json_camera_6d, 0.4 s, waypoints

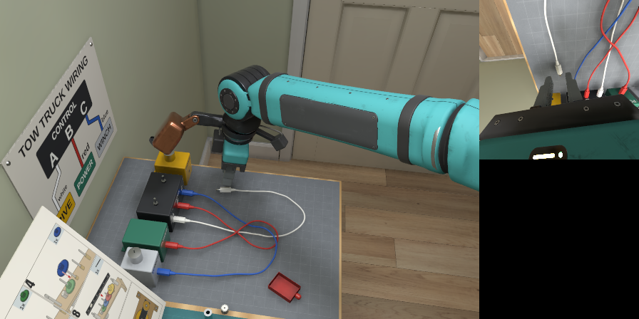R -26 32 962, -17 67 72, -1 73 -69, 26. Camera 780, 0 -69 -73
{"arm": {"position": [-0.026, 0.032, 0.962], "rotation": [0.985, 0.124, 0.123, -0.006, 0.728, -0.686], "gripper": 0.026}}

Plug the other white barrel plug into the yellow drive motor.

{"arm": {"position": [-0.027, 0.063, 0.995], "rotation": [0.985, 0.124, 0.123, -0.006, 0.728, -0.686], "gripper": 0.026}}
